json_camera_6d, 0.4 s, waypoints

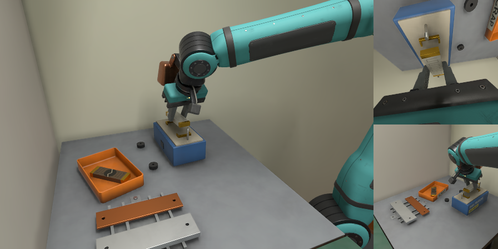R -28 -27 743, -24 59 77, -89 19 -42, 32. Camera 402, 0 -91 -42
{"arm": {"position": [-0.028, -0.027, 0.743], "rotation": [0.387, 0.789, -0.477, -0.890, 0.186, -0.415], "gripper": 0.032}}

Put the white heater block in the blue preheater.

{"arm": {"position": [-0.027, -0.012, 0.751], "rotation": [0.351, 0.796, -0.493, -0.911, 0.168, -0.377], "gripper": 0.024}}
